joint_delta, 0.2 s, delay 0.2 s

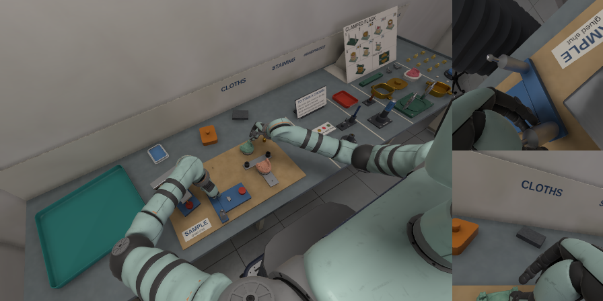R joints 29 20 -33 90 25 -78 106, 550 -114 106, 25 40 -88, 86 -52 0, 5, tips 13 27 104, 13 52 105, 6 37 62. L joints 51 44 -66 88 107 -82 -92, 442 156 71, 46 -7 -89, 83 39 40, 27, tips 13 -19 104, 20 -59 105, 5 -59 105. Torso joints 395. Base. Camera 63 234 827, 54 -24 -80, -50 -86 -8

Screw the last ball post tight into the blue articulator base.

R500500500499499501500499t500500500i500500500m500500500 L437536531583354635618501t501500500i500500500m500500500 B500500500
